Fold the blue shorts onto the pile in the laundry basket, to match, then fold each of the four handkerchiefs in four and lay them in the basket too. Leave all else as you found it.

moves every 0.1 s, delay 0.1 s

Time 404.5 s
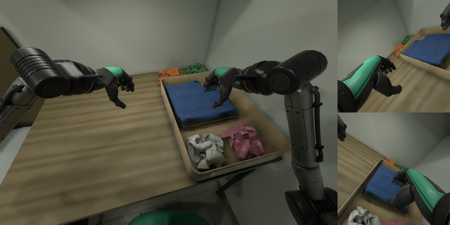C548 R538569331482597517479479595051t514514624i521580625m504580625r487580621l473583609e589591258 L471569331518597518480521404051t515486624i521420625m504420625r487420622l473417609e396571257 E500540

B497500507
B492500519
B486499533
B481499545
B476498556
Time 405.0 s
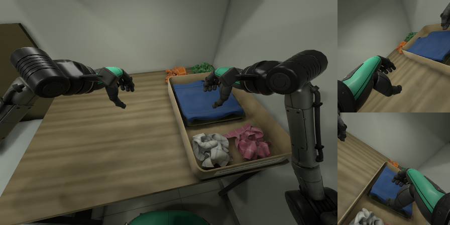C548 R538569331482597517479480596051t514514624i521580625m504580625r487580621l473583609e590591257 L471569331518597517480521404051t515486624i521420625m504420625r487420622l473417609e397571260 E500540

L500499498 B473498565
B470497572
B469497576
B468497577
B469497576
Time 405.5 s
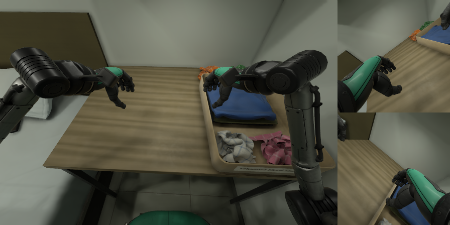C548 R538569331482597517479479595051t514514624i521580625m504580625r487580621l473583609e591591257 L471569331518597518480521404051t515486624i521420625m504420625r487420622l473417609e398571262 E500540

B470497571
B473497564
B477498554
B483499543
B488500530
